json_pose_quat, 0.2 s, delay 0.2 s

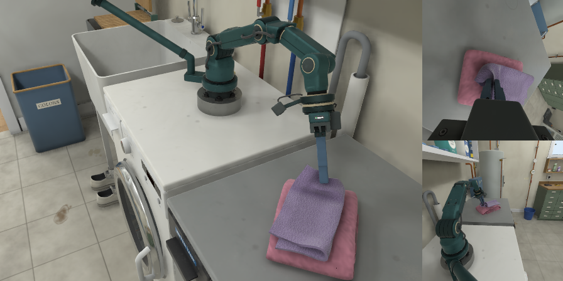R 388 337 98, 43 25 -87, 89 0 45, 7. Camera 990 275 595, -77 -24 -59, -29 96 0
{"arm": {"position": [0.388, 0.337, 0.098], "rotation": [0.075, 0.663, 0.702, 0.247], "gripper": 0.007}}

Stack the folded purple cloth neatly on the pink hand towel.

{"arm": {"position": [0.370, 0.338, 0.111], "rotation": [0.052, 0.673, 0.705, 0.220], "gripper": 0.005}}
